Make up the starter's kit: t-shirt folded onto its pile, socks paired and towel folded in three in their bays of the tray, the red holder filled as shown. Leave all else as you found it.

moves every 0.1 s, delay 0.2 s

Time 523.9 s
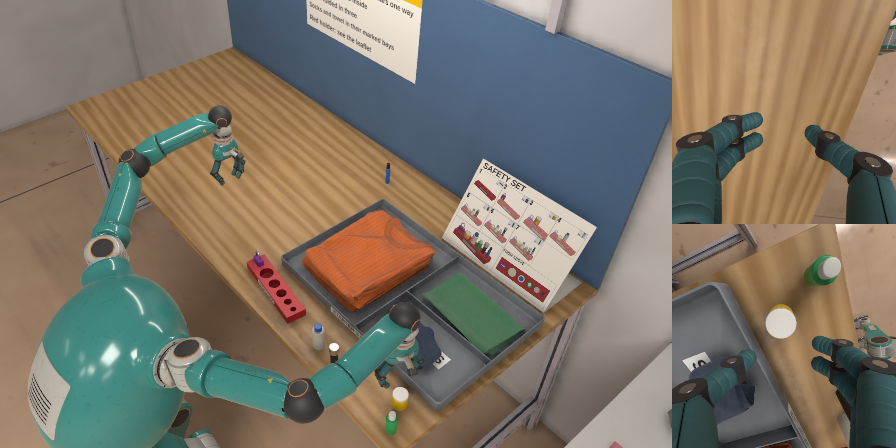C543 R541844481499600500406499465055t500463645i512536647m488536647e484796435 L414825664500600500430500429042t500530646i512471647m488471647e347793640

hold
hold
hold
hold
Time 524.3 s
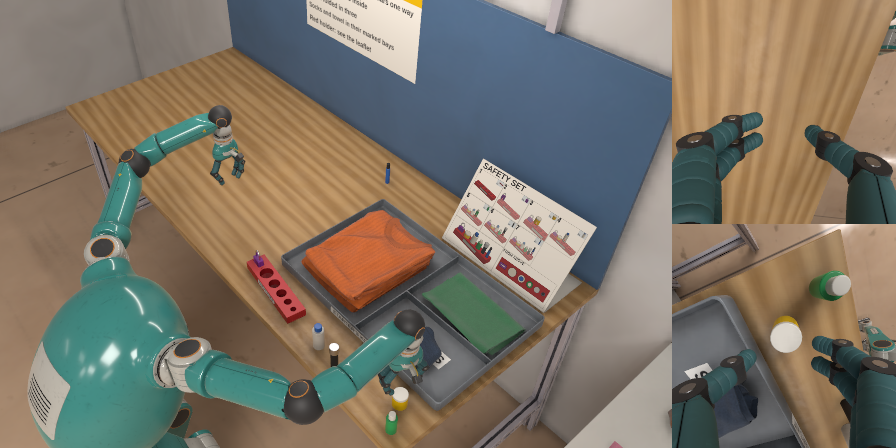C543 R543846479500600500406500465055t500463645i512536647m488536647e484797434 L414825664500600500430500429042t500530646i512471647m488471647e347793640

R500503500
R500506499
R501509499
R501512499t500501500i500499500m500499500
R501514500t500504500i500497500m500497500
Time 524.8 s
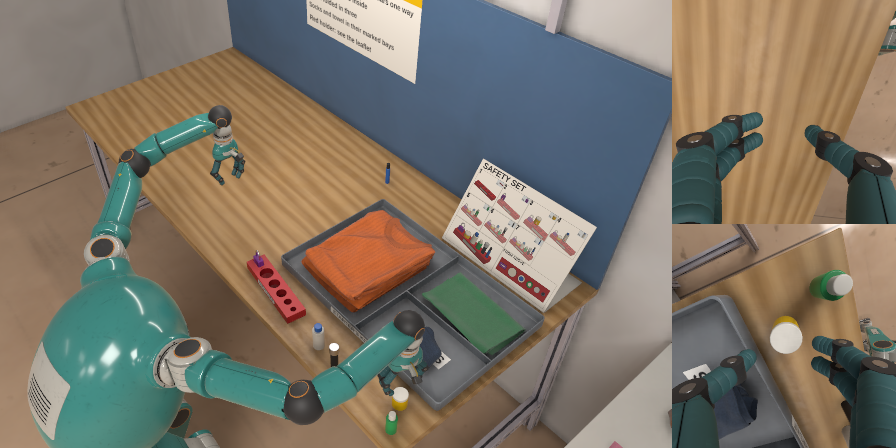C543 R543847479500600499406500465055t500463645i512536647m488536647e484797434 L414825664500600500430500429042t500530646i512471647m488471647e347793640

R501513500t500502500i500498500m500498500
R500513500t500503500i500497500m500497500e499497500
R500511500t500501500i500499500m500499500e498497499
R500508500e499500499
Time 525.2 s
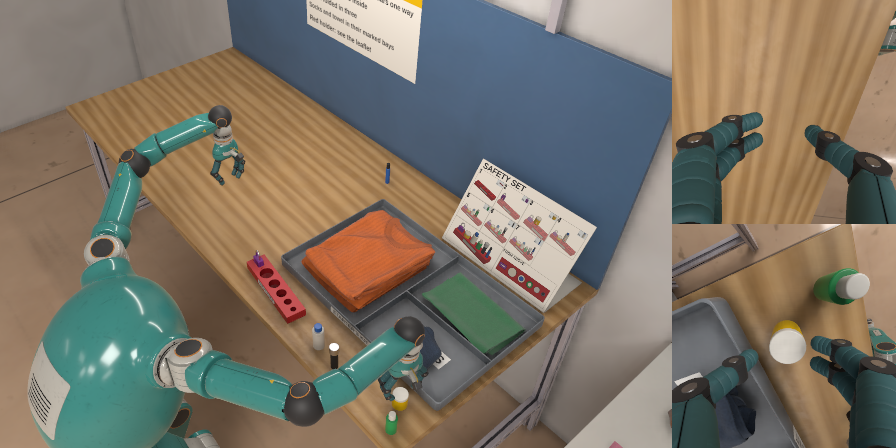C543 R543853479500600499406499465051t500465645i512534647m488534647e484798434 L414825664500600500430500429042t500530646i512471647m488471647e347793640

R500507499e500502499
R500503500
hold
hold
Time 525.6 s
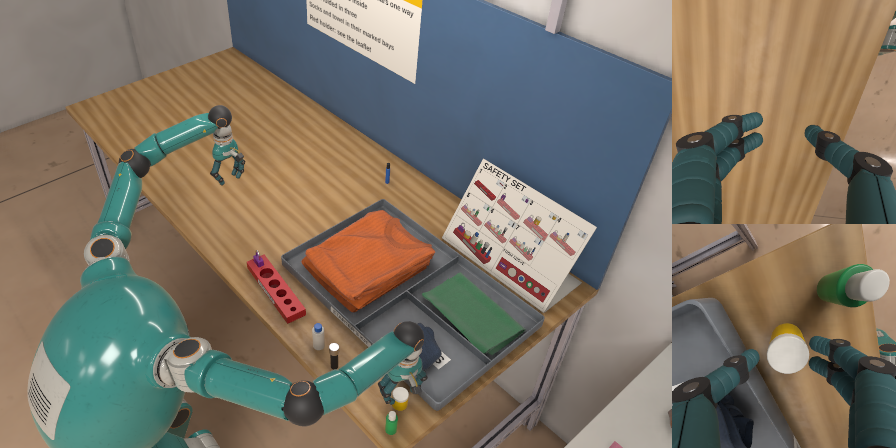C543 R543857479500600499406500465050t500466645i512533647m488533647e484797434 L414825664500600500430500429042t500530646i512471647m488471647e347793640

hold
Rt500504499i500497499m500497499
Rt500502500i500497500m500497500
Rt500504500i500497500m500497500
Ri500498500m500497500
Rt500504500i500495500m500495500
Rt500504500m500495500
Rt500504500i500495500m500495500
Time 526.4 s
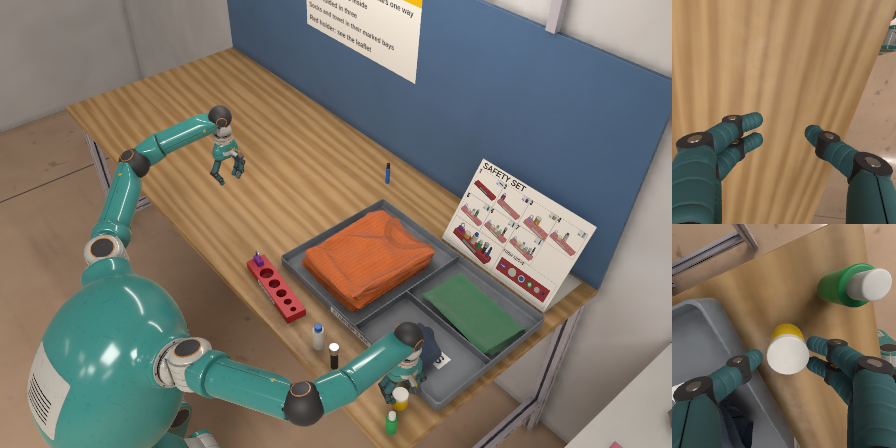C543 R543857479500600499406500465043t500470645i512530646m488530647e484798434 L414825664500600500430500429042t500530646i512471647m488471647e347792640

Rt500501500i500495500m500495500
Rt500503499i500498499m500498499
Rt500511497i500493498m500493498
Rt500519494i500488496m500488496
Rt500520493i500486496m500486496
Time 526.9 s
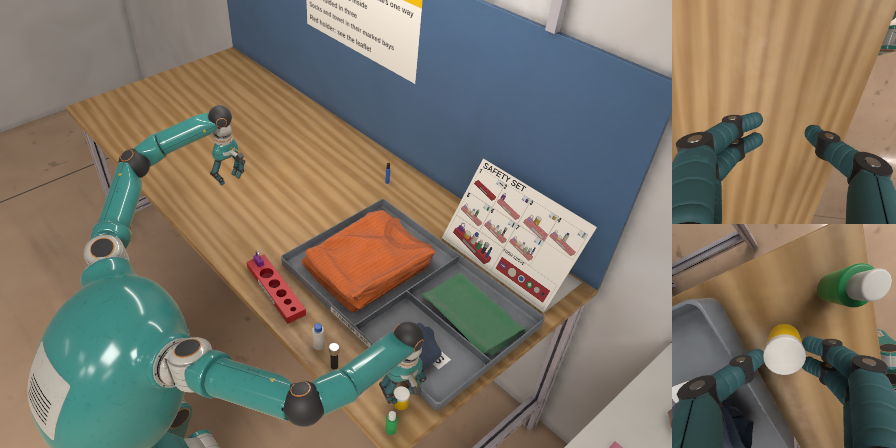C543 R543857479500600499406500465036t500472645i512526646m488525647e484798434 L414825664500600500430500429042t500530646i512471647m488471647e347792640

Ri500485496m500485496
hold
Ri500484496
hold
hold
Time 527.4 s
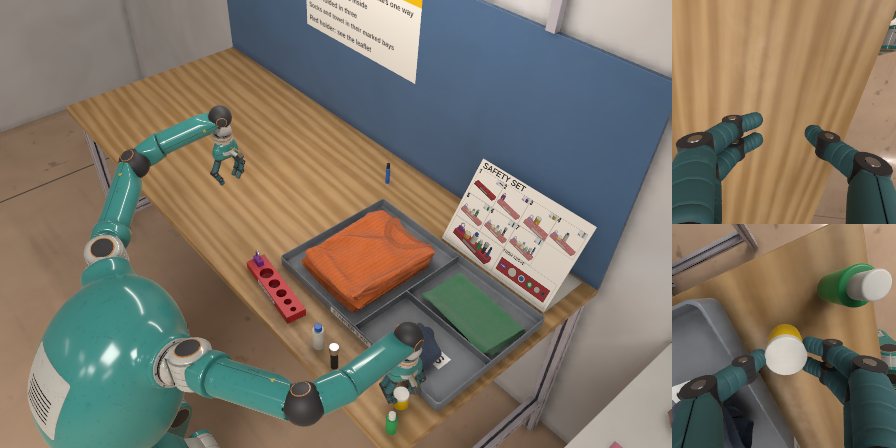C543 R543857479500600499406500465033t500475645i512526646m488525646e484798434 L414825664500600500430500429042t500530646i512471647m488471647e347792640

R500491500
R499480501
R498471502500499500500
R496467504500498500500
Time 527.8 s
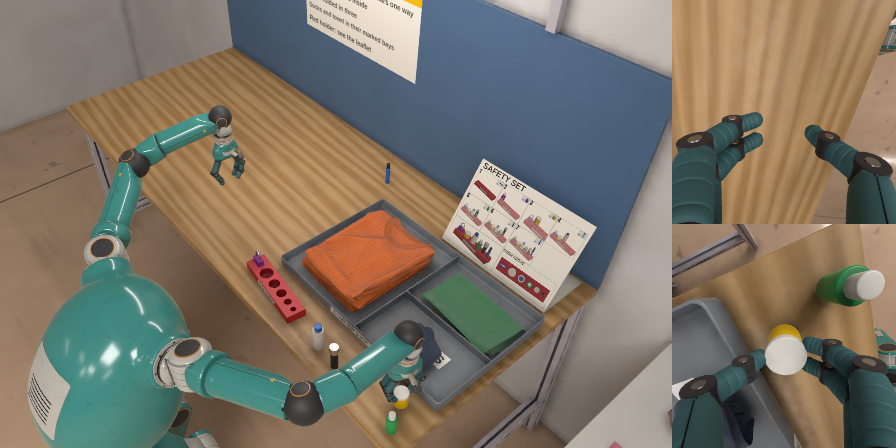C543 R543854479500600500406500465033t500475645i512526646m488525646e484797434 L414825664500600500430500429042t500530646i512471647m488471647e347793640

R491467510
R485470516500499500500
R477473524500498500500
R472477530500498501500
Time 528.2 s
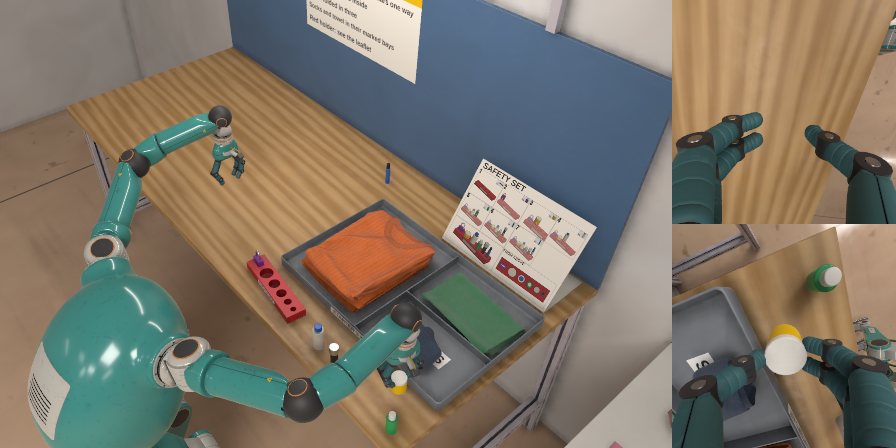C543 R540840482500600500407500463033t500475645i512526646m488525646e484795435 L414825664500600500430500429042t500530646i512471647m488471647e347792640

R470484532500498501500
R471491532
R472495531501498501500
R473498531e503495510
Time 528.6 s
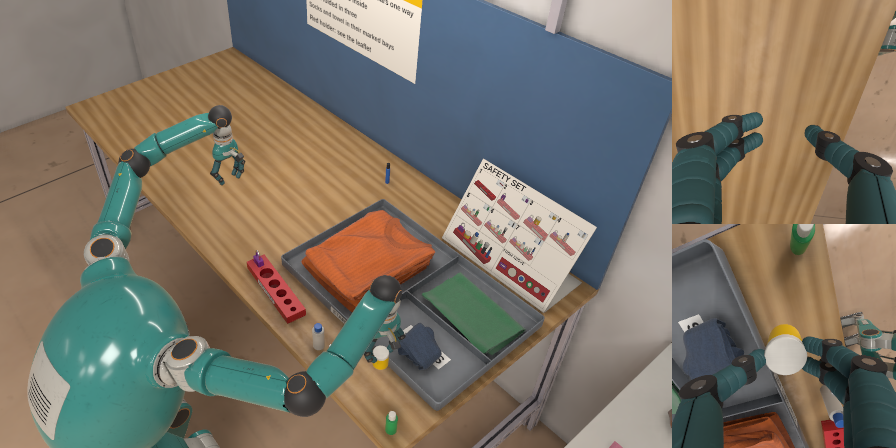C543 R528832495500600500408500460033t500475645i512526646m488525646e484793437 L414825664500600500430500429042t500530646i512471647m488471647e347792640

R473499532502498502500e503494511
R472500532
R472500532501499501500
R472500533502498501500
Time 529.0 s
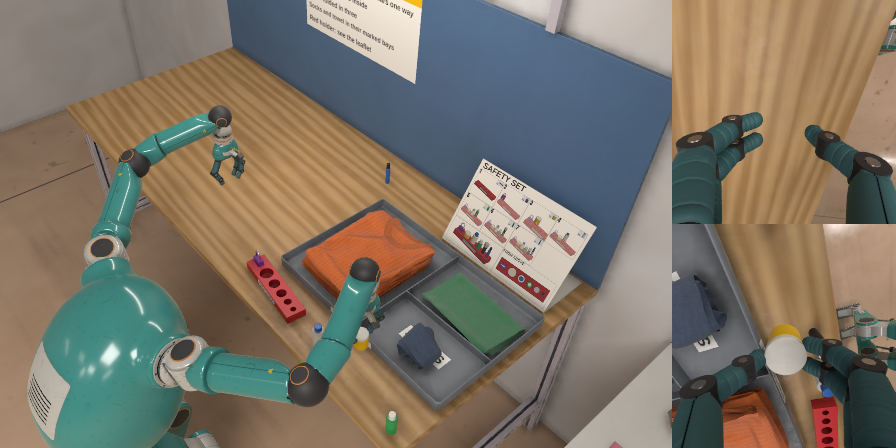C543 R516831509499600501409500458033t500475645i512526646m488525646e486791441 L414825664500600500430500429042t500530646i512471647m488471647e347792640

R472500533502498501500
R472500533501498501500
R472499534501498501500
R472499534502498501500e503493524
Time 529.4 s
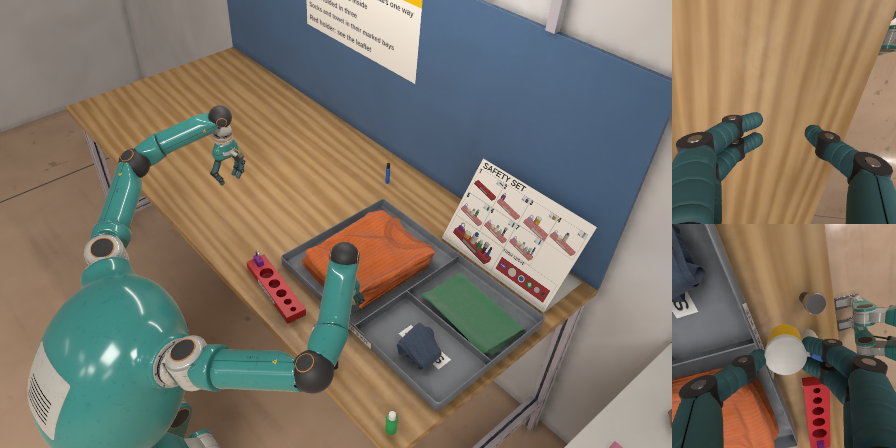C543 R504831523499600503410500456033t500475645i512526646m488525646e488790449 L414825664500600500430500429042t500530646i512471647m488471647e347792640

R472500533502498501500
R472500532
R472500533502499502500
R472500533
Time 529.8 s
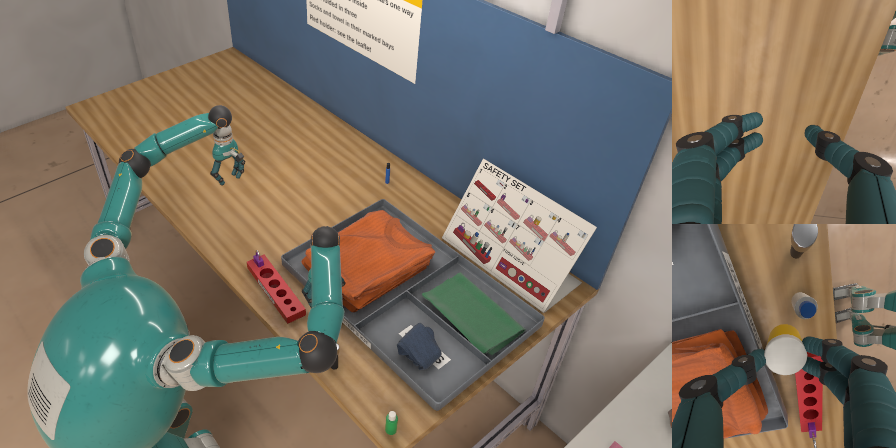C543 R490831540498600505412500453033t500475645i512526646m488525646e491787464 L414825664500600500430500429042t500530646i512471647m488471647e347793640

R471501533501499501500
R470502534502498501500
R469503535e495494534
R469504535502499501500
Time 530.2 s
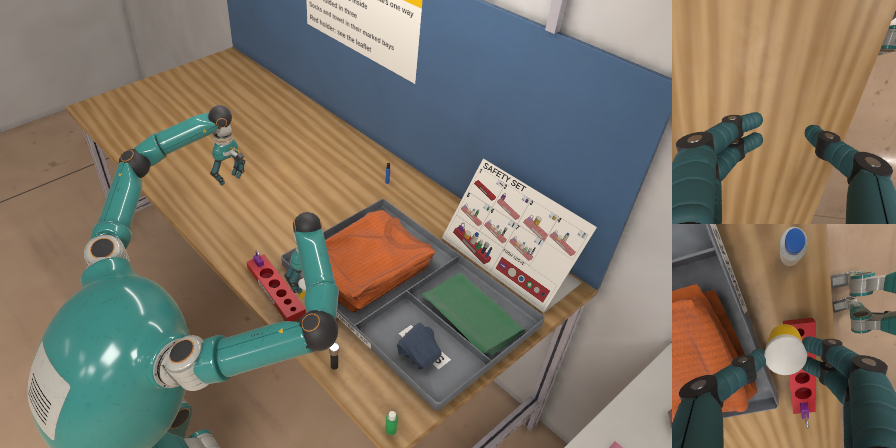C543 R479831553496600507413500452033t500475645i512526646m488525646e491787474 L414825664500600500430500429042t500530646i512471647m488471647e347793640

R469505535502499501500
R470506534502499501500
R471507532501499501500
R473508531501499501500
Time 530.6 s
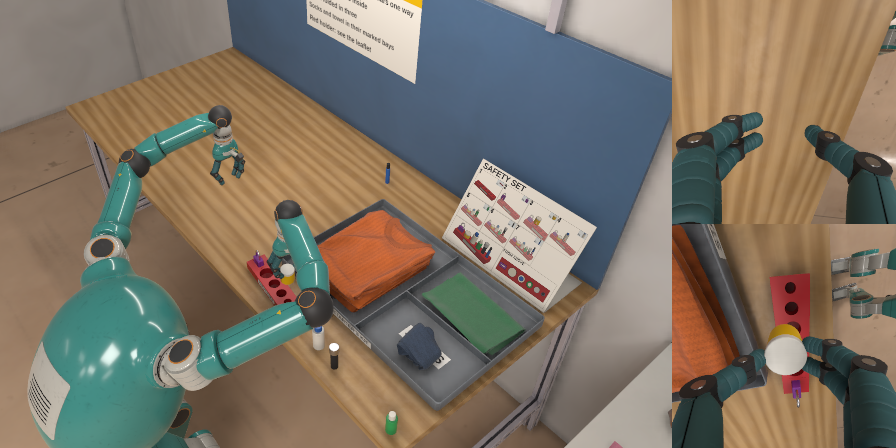C543 R465833569495599509413500450033t500475645i512526646m488525646e488785490 L414825664500600500430500429042t500530646i512471647m488471647e347793640

R476509529502499501500
R478511526502499501500
R483515521
R487518517501499500500
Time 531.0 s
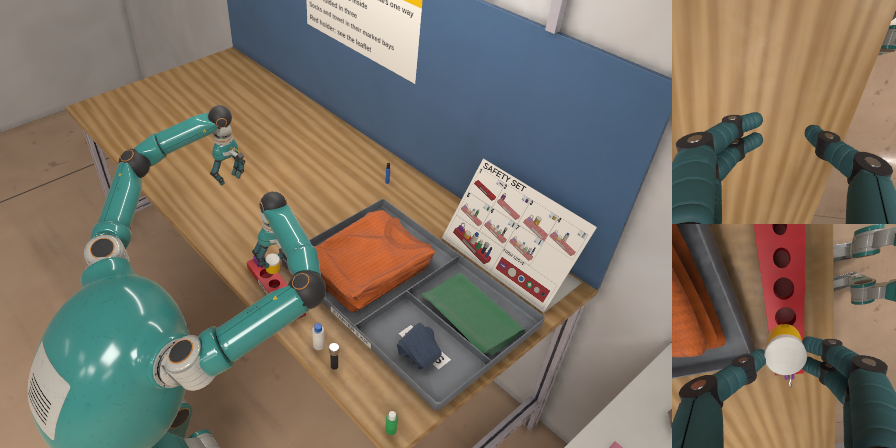C543 R453837582493599511414499449033t500475645i512526646m488525646e484787504 L414825664500600500430500429042t500530646i512471647m488471647e347793640

R491518512
R495516507
R497512503
R499508502
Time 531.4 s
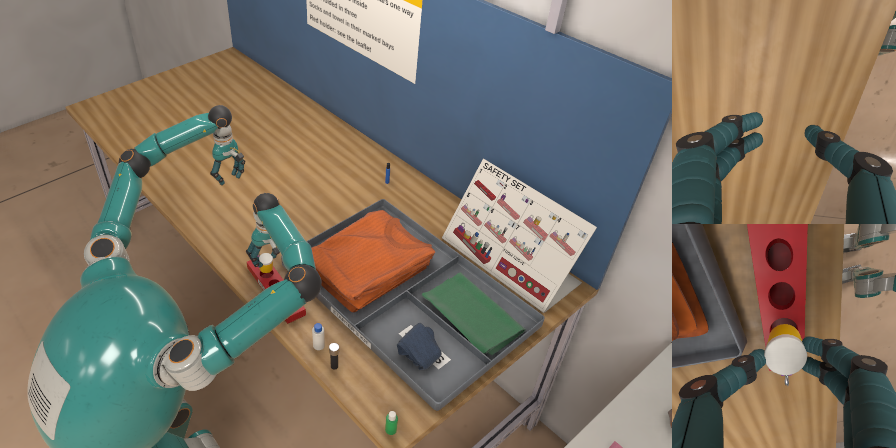C543 R448844589493599511415500448033t500475645i512526646m488525646e481790513 L414825664500600500430500429042t500530646i512471647m488471647e347793640

R500506501
R500505500
hold
hold
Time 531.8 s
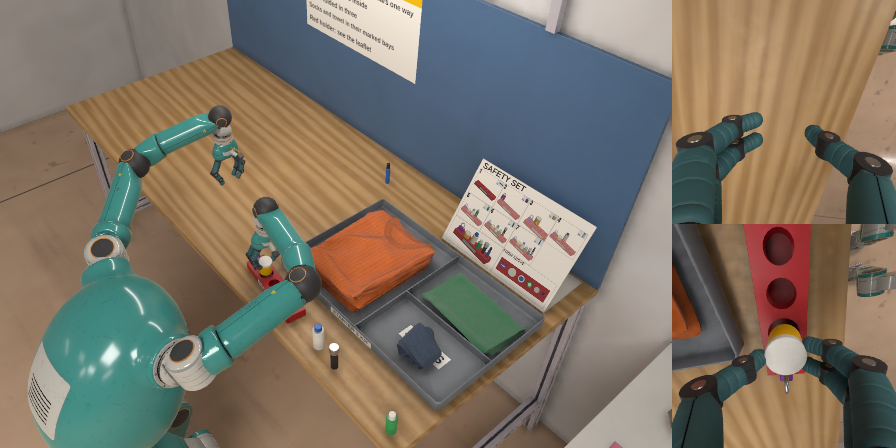C543 R448848590493599511415500448033t500475645i512526646m488525646e481792514 L414825664500600500430500429042t500530646i512471647m488471647e347793640

hold
R501501499501500501500
R501503499
R501503499
R500502499501500500500
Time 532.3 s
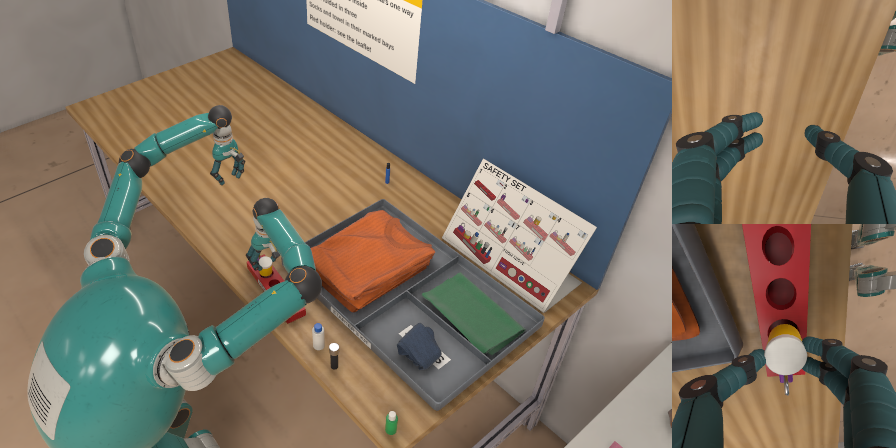C543 R448849589492599512415500448033t500475645i512526646m488525646e482793513 L414825664500600500430500429042t500530646i512471647m488471647e347793640

R500502499
R501502499
hold
R501501499499500500500
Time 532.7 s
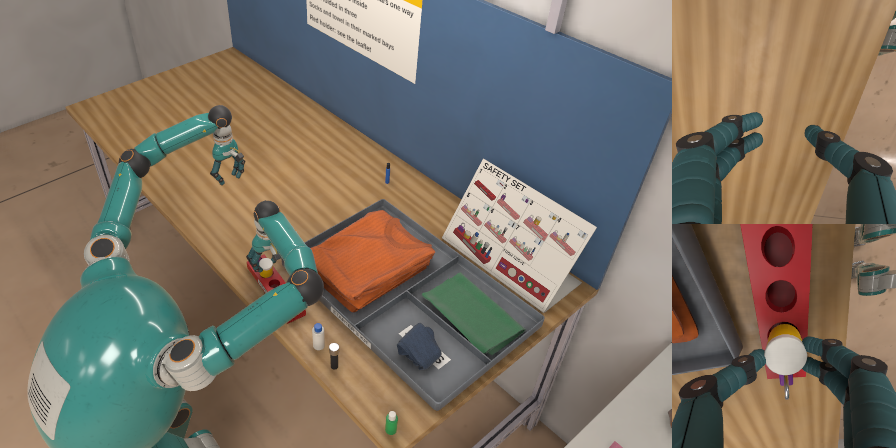C543 R448850589492599513415500448033t500475645i512526646m488525646e482793512 L414825664500600500430500429042t500530646i512471647m488471647e347793640

hold
R500500500
hold
hold
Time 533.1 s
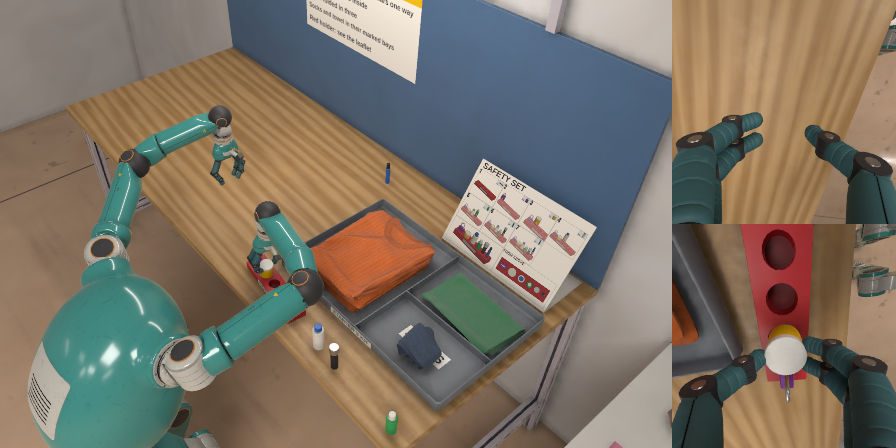C543 R449850589492599512415500448033t500475645i512526646m488525646e482794512 L414825664500600500430500429042t500530646i512471647m488471647e347793640

R499500501498500499500
R499500502497500498500
R499501502496500497500
R499501502495500497500
R498501502496500497500
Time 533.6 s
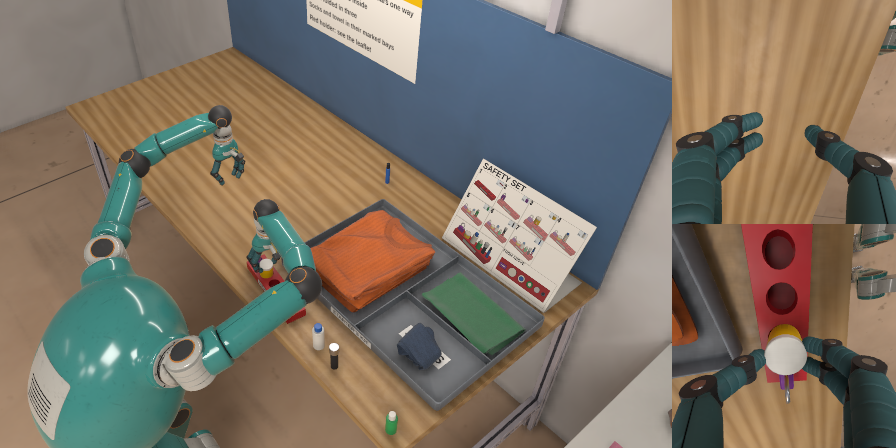C543 R448850589494599509415500448033t500475645i512526646m488525646e481793514 L414825664500600500430500429042t500530646i512471647m488471647e347793640

R499502502496500497500e492496509
R499503502496500498500
R499503502497500498500
R499504501
